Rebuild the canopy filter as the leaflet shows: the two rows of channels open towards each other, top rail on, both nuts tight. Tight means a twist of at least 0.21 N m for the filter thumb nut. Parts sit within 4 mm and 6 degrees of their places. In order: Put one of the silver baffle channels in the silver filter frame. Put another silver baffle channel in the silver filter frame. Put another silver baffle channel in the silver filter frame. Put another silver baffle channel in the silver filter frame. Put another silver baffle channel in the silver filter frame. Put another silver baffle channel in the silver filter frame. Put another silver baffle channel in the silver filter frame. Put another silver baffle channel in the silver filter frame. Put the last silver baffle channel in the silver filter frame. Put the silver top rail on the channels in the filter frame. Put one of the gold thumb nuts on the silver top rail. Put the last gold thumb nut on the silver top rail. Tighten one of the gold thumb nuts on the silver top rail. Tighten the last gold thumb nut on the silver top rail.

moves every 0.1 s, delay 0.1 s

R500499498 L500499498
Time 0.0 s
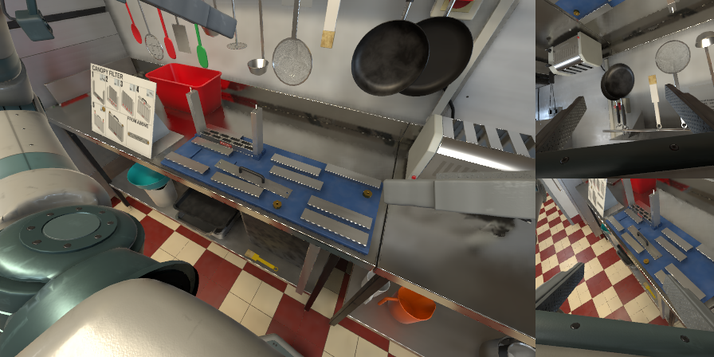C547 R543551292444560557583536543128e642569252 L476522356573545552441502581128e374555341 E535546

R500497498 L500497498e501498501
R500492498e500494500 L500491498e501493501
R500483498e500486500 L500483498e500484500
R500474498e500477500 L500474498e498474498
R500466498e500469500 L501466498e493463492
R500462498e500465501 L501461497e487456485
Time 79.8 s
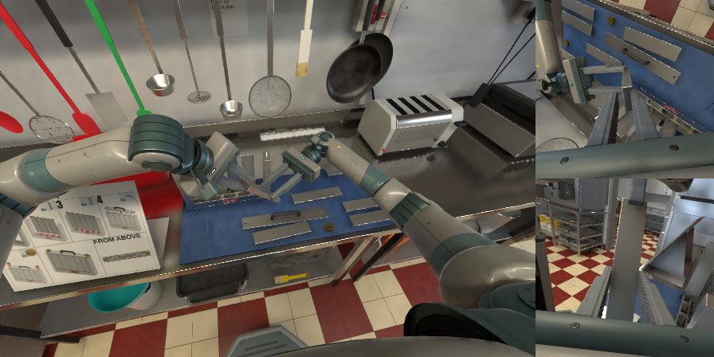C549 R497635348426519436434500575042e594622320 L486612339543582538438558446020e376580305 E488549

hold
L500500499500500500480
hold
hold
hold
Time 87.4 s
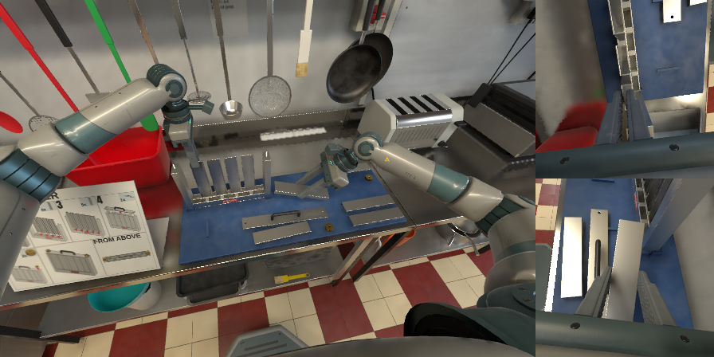C549 R523651364436576505501494600042e631604304 L439628374500600499520499402010e383575311 E488549

R448460470501515522500 L516478486491487492500e503481505
R448460470502515522500 L520484484489484490500e504490504
R449460471502515521500 L522487483487482489500e505498503
R452462471502514520500 L523489483486481488500e505505502
R460467476501512517500 L523490483486481488500
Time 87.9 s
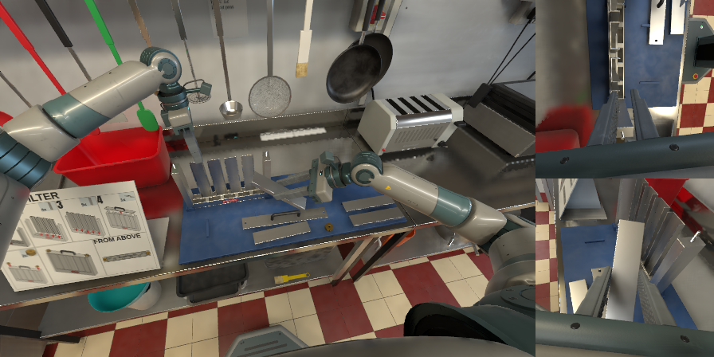C549 R503636353420555522523496597042e630613297 L445619370511599489536485408020e384568312 E488549

R470475482501509514500 L523490483486481488500
R482484489501506509500 L523489483487481488500
R490491493 L524489483487481488500
L524489484486481488500
L524489484486481488500
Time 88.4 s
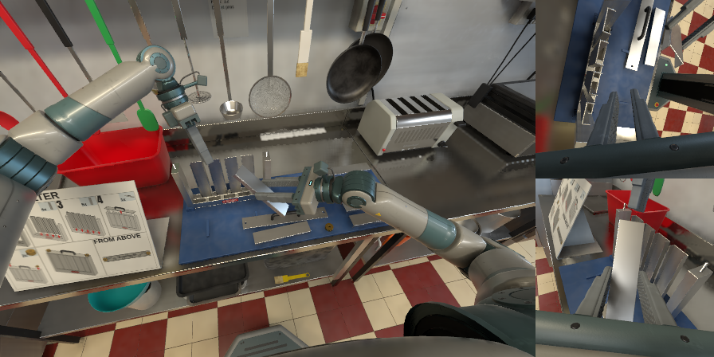C549 R492627347415540532535500594042e623625291 L455615363531592477554462425020e384572312 E488549

L524488485486481488500
L524488485486481489500
L524488485487481488500
L523488485487481488500
L522488486487481488500
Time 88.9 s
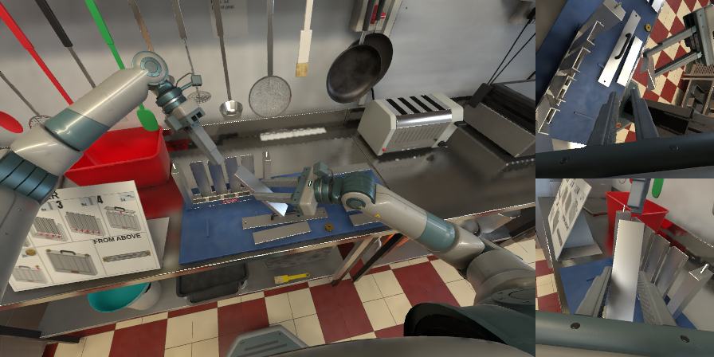C549 R492627347414540533536500593042e623626290 L464611358552581471563441449020e382578309 E488549

L521488487487482489500
L517490489489486491500
L513493492492490493500
R500499499
L504498497498497498500
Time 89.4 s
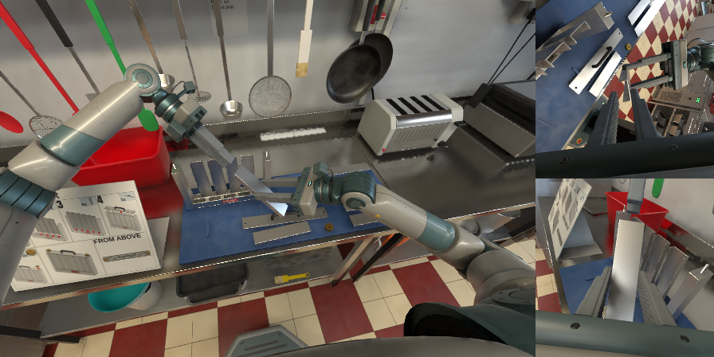C549 R492627347414540533536500593042e623626291 L472607354568568473563427474020e379584305 E488549

L501498498
hold
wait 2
L501500498
L504502497
L508506496501500500500
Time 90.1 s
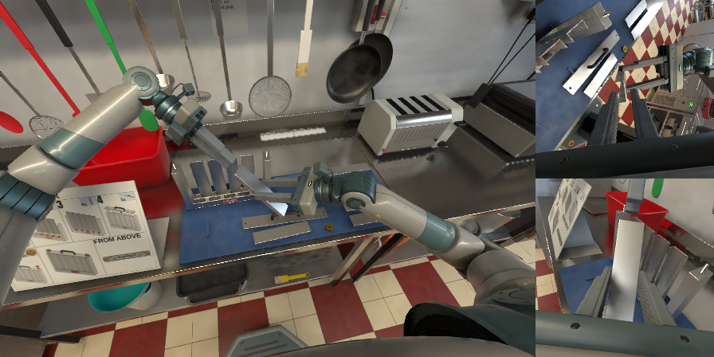C549 R492627347414540533536500593042e623626290 L473607353570567474562425477020e378585304 E488549

L511509494
L515513493
L517515492
L517516492
L516514492
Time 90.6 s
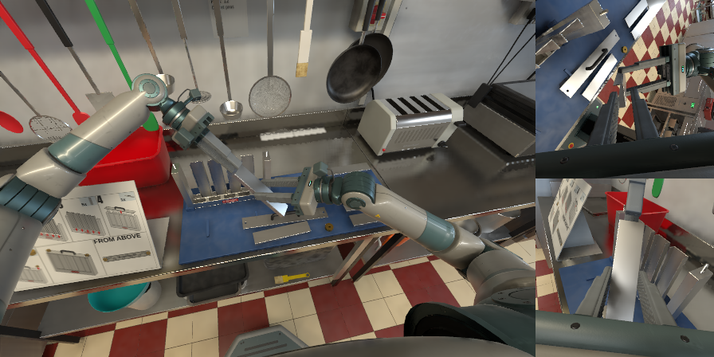C549 R492627347414540533536500593042e623626291 L478611352570567474562426476020e380588305 E488549

L511509494
L506505496
hold
L500500498501500500480
hold
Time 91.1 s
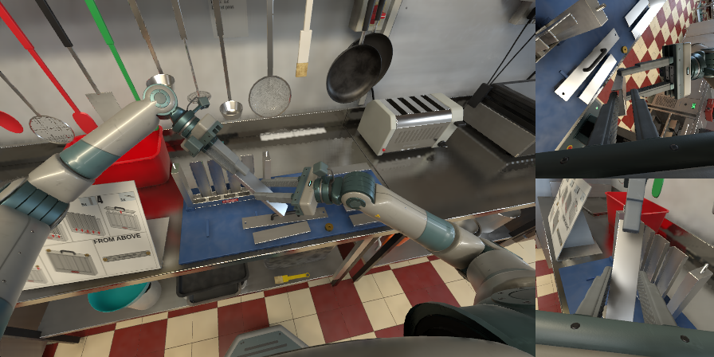C549 R492627347414540533536500593042e623626290 L482615350570567474562426476020e381591305 E488549

hold
hold
R500499499499500500523
hold
hold
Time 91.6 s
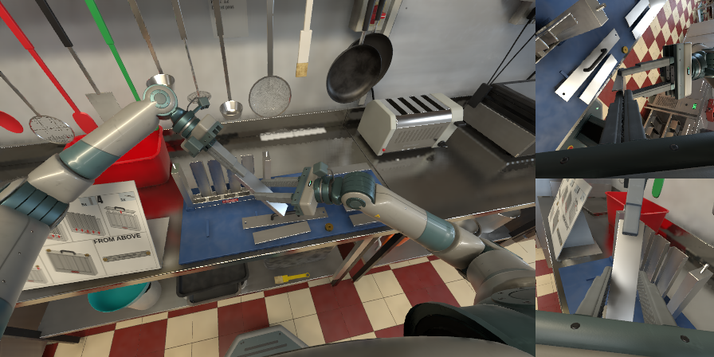C549 R492627347414540533535500593044e623626291 L482615350570567475563426476001e381591304 E488549

hold
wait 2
R500499498
R504497496
R511494494
R523491491500500498500 L500498501501502501500
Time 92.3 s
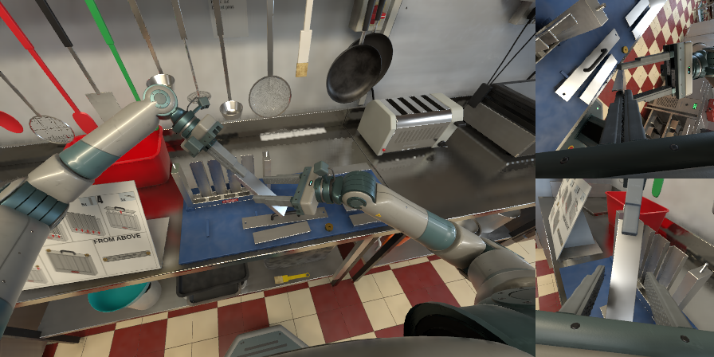C549 R493627346414540532536500593065e623625291 L482615350570567475563426476001e381591304 E488549

R534491489500499496488 L501497503503504503500
R542498491500497490500 L502495506507507505500
R545507495499495484500 L504494509511510508500
R546516498498494479500 L504493511515513509500
R547521501498493476500 L504493511516515511500
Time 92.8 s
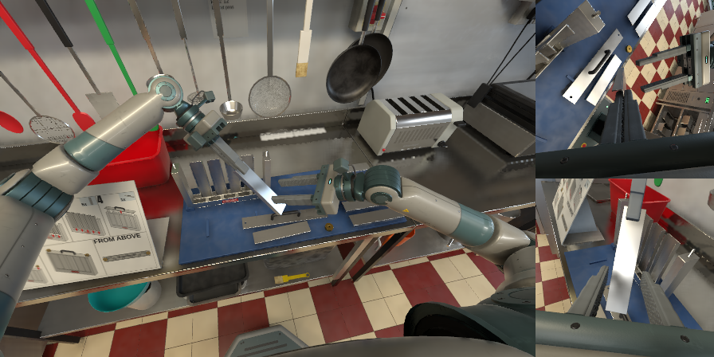C549 R506626344419550530533497594053e635613289 L482614353563573475565432465001e384588308 E488549

R547522501498493475500 L504494510517516511500
R548522502498493474500 L505494508517516511500
R548522501498493474500 L505496506518516511500
R549521501497493474500 L505497504518515511500
R549521501497493474500 L504499503518515512500
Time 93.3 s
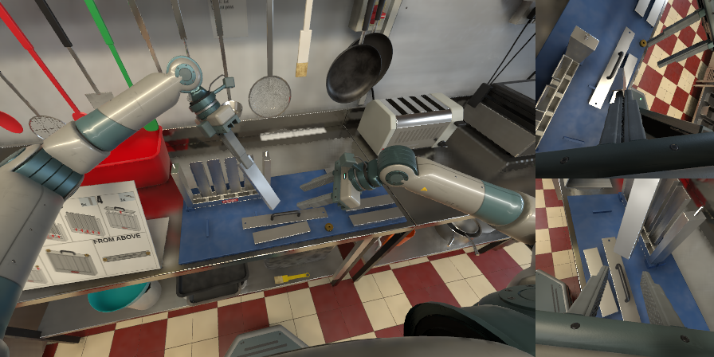C549 R525635345437575521521490597053e642598292 L485612356546587482563453438001e391578315 E488549

R549521502497493474500 L504501502517515512500
R549521502498492474500 L504502501517516512500
R550520503498493474500 L504504499517516511500
R550519502498493474500 L503504498517516511500
R550519502498493474500 L502506496517516511500
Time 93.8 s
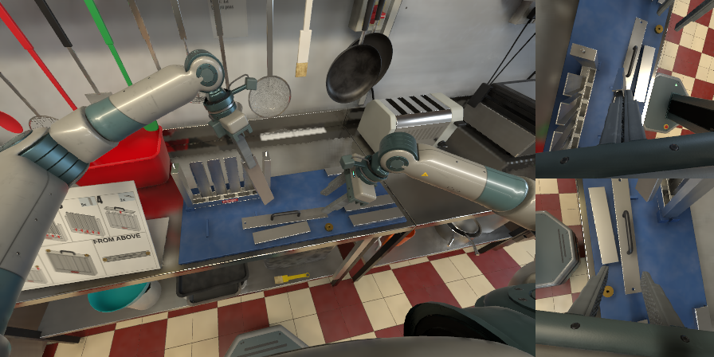C549 R545644346465592514508488599053e643592296 L486614357529596495553480417001e396572318 E488549

R550518502498493474500 L501508495517516511500
R550518503498493474500 L500510494517516511500
R550517503498493474500 L499512494517516511500
R550517503498493474500 L498513493516515511500
R550516504498493474500 L498513494515514510500
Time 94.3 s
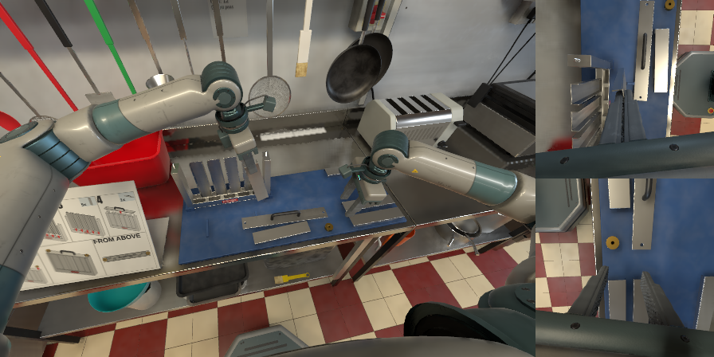C549 R565652348497600509494491599053e641591300 L487618356514598514534508406001e398568320 E488549

R550516503498493474500 L498511494512511508500
R549515503498493475500 L498507495508508506500
R546513503498494476500
R537510503499495481500
R527507502499496486500
